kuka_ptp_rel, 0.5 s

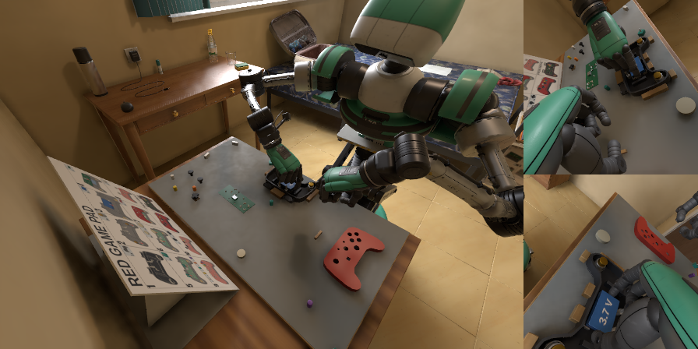R joints 89 60 -75 116 105 -64 -40, 457 -106 37, 1 0 -100, 1 100 0, 35, tips 15 13 125, 14 79 125, 6 46 63, -10 42 56, -22 42 50. L joints 76 40 -44 107 89 -86 -23, 504 73 117, 0 0 -100, -18 98 0, 11, tips 18 -29 107, 18 -65 108, 7 -44 74, -10 -40 66, -21 -39 59. Torso joints 133. Base. Camera 913 213 564, -54 -52 -67, -68 73 -2

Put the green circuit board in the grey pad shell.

R: PTP_REL {A1 2.00, A2 -0.13, A3 2.12, A4 0.27, A5 1.82, A6 -2.76, A7 1.65}
R: GRIP(33.1)
R: SET_index({index_x 0.8, index_y 1.9, index_z 0.1})
R: SET_middle({middle_x 0.0, middle_y -2.2, middle_z 7.9})
R: SET_ring({ring_x 0.2, ring_y -1.7, ring_z 5.9})
R: SET_little({little_x 0.0, little_y -1.6, little_z 4.6})
L: GRIP(11.2)
